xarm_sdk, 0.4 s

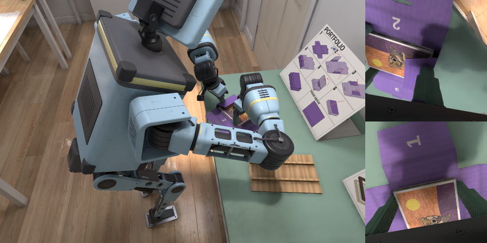R 466 -117 17, 0 -1 -100, -98 -21 0, 93. L 412 -6 46, 39 -7 -92, -19 97 -16, 0. Base. Camera -14 -711 918, 19 60 -78, 92 -38 -6
right.set_servo_cartesian([466.1, -116.6, 17.1, -179.9, -0.4, -78.1])
right.set_gripper_position(718)
left.set_servo_cartesian([412.5, -5.7, 46.1, -170.0, 21.3, -165.0])
left.set_gripper_position(0)
base.move(0.0, 0.0, 0.0)

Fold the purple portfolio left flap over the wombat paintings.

right.set_servo_cartesian([465.1, -116.6, 11.1, -180.0, -0.3, -78.1])
right.set_gripper_position(648)
left.set_servo_cartesian([418.2, -33.2, 50.0, -170.0, 21.3, -165.0])
left.set_gripper_position(1)
